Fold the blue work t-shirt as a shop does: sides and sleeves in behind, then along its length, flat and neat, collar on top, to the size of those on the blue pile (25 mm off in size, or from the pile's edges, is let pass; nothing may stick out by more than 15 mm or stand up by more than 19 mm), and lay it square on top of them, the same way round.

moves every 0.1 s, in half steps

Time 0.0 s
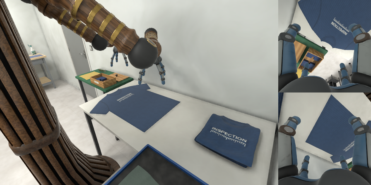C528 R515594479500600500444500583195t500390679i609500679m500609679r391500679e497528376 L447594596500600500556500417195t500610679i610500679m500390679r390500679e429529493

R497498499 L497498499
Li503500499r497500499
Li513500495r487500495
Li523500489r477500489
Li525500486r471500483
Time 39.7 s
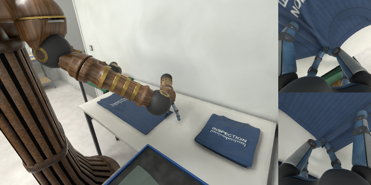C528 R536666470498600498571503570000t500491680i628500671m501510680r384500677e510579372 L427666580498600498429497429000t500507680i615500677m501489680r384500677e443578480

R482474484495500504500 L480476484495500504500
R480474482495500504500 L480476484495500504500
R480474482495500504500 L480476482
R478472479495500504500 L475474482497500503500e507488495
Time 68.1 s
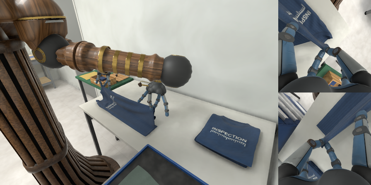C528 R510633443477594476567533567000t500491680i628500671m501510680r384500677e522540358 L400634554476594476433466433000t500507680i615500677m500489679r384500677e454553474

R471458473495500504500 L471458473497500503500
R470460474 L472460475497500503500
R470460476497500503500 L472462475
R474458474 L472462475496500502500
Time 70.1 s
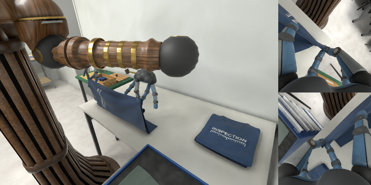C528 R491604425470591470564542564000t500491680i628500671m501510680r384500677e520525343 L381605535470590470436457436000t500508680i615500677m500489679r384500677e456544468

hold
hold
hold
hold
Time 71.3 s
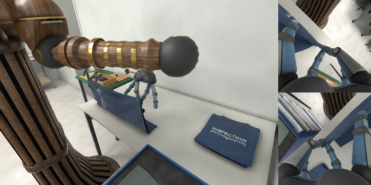C528 R491605425470591470564542564000t500491680i628500671m501510680r384500677e520525343 L381605535470590470436457436000t500508680i615500677m500489679r384500677e456544468

R503512507501500497500 L503514507502500499500e498498501
R506518508 L506518510
R508518510 L507518512503500497500
R510518513503500497500 L510520513
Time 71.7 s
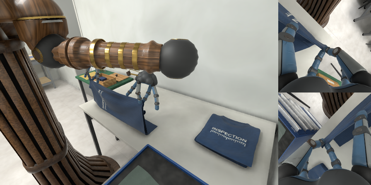C528 R493609427471591471565541564000t500491680i628500671m501510680r384500677e520527345 L383609537471591471435459436000t500508680i615500677m500489679r384500677e455544468

R513516516 L513518516503500497500
R515516520503500497500 L515518520
R518516523 L518518523503500497500
R518518523503500497500 L518518523503500497500
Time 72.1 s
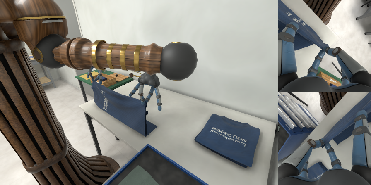C528 R498613431473592472565539565000t500491680i628500671m501510680r384500677e521529348 L388613542472592472435461435000t500508680i615500677m500489679r384500677e455546469

R518520523 L518520523503500497500
R520520522503500497500 L518522523
R520520522503500497500 L518522523503500497500
R517522521e505510522 L518522523
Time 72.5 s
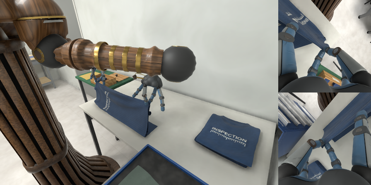C528 R503618436474593474566537565000t500491680i628500671m501510680r384500677e522532352 L393618547474593474434463434000t500508680i615500677m500489679r384500677e455547471

R517522521503500497500e505506522 L518524523503500497500
R518522523 L517524521
R517522521 L517524521503500497500
R517522519501500497500 L517522521
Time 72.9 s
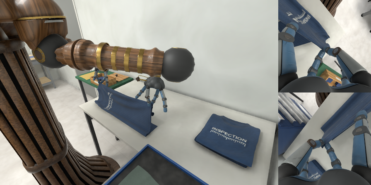C528 R507623440475593475566536566000t500491680i628500671m501510680r384500677e523535356 L397623551475593475434464434000t500508680i615500677m500489679r384500677e455549473

R517520519503500497500 L515522520
R514518518 L514522518504500498500
R513518516 L513520516
R513518516501500497500 L512518514501500497500
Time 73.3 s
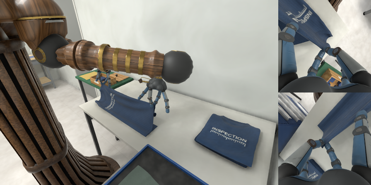C528 R511628444476594476567534566000t500491680i628500671m501510680r384500677e523538360 L401628555475594476434466434000t500508680i615500677m500489679r384500677e454552475

R511516515 L511516515501500497500
R508514514501500497500 L508514514
R506510510 L506512510
R504504505 L502508506
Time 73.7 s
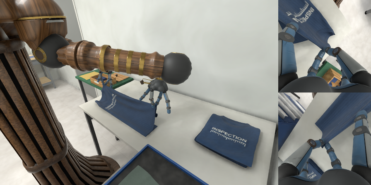C528 R514631447476594476567533566000t500491680i628500671m501510680r384500677e523540363 L404632558476594476433466433000t500508680i615500677m500489679r384500677e454553477

hold
R497498499502500499500
R496498500
hold
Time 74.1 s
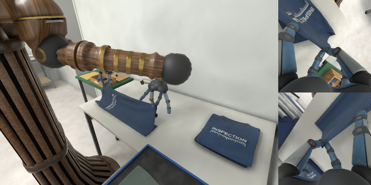C528 R514631447477594477567533567000t500491680i628500671m501510680r384500677e523540362 L404632558476594477433467433000t500508680i615500677m500489679r384500677e454553477

hold
hold
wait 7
R494490496 L492492497e503490501
R488482492 L488484492
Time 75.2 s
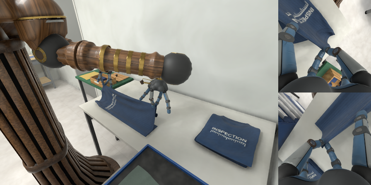C528 R513630447477594477567533567000t500491680i628500671m501510680r384500677e523540362 L403631557476594477433467433000t500508680i615500677m500489679r384500677e454552477

R484476487 L486478488
R483474485498500501500e501484493 L483474485
R483470485e502480495 L483472485
R481468486 L483470485498500501500
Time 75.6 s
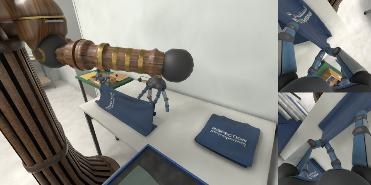C528 R510626444477594477567533566000t500491680i628500671m501510680r384500677e523536359 L400626554477594477433467433000t500508680i615500677m500489679r384500677e455550475

R483466485498500501500 L481466486
R483464485 L481464486
R484464487499500503500 L484466487499500503500
R484464487 L485466489
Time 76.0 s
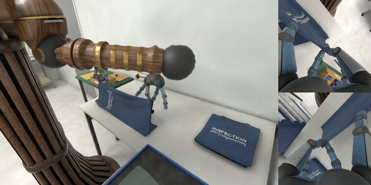C528 R507617440476594476567534566000t500491680i628500671m501510680r384500677e523532355 L397618551475594476433466434000t500508680i615500677m500490679r384500677e455547473

R486464488 L485466489498500501500
R487464490498500501500 L486464488
R488466492496500502500e503476501 L488466492496500502500t500474482
R488468492 L489470494
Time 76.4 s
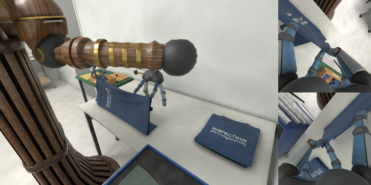C528 R505610438475594475567535566000t500491680i628500671m501510680r384500677e523528353 L395610549475594475434465434000t500508680i615500677m500490679r384500677e456544472

R491472495 L491476495e504484498
R491476495 L491480495e504484498
L494486496
L496494500
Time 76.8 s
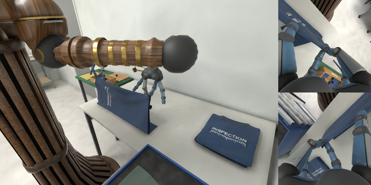C528 R504606437475594475567535566000t500491680i628500671m501510680r384500677e522525352 L394606547475593475434464434000t500508680i615500677m500490679r384500677e457541472

hold
R496498502
hold
hold
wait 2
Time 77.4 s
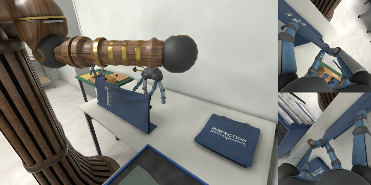C528 R504606437475593475566536566000t500491680i628500671m501510680r384500677e522525352 L394606548475593474434464434000t500508680i615500677m500490679r384500677e457541473

hold
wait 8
R498498501
R501504502 L499506503
R502510506 L502512506
